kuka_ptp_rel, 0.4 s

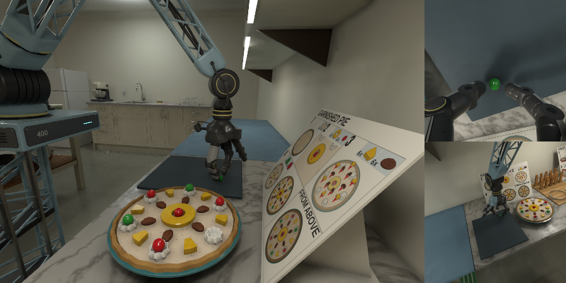R joints 14 40 16 104 -15 37 -49, 722 -11 48, 1 3 -100, 50 86 3, 28, tips 0 -27 176, 30 124 157, 0 24 178, -30 125 157. Torso joints 521. Camera 714 -603 305, -4 97 -25, 100 5 3

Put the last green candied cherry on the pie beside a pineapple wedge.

PTP_REL {A1 -0.20, A2 0.62, A3 -0.21, A4 -0.03, A5 -0.19, A6 -0.57, A7 0.17}
GRIP(25.4)
SET_thumb({thumb_x 0.0, thumb_y 2.2, thumb_z 0.0})
SET_middle({middle_x 0.0, middle_y -2.1, middle_z 0.1})
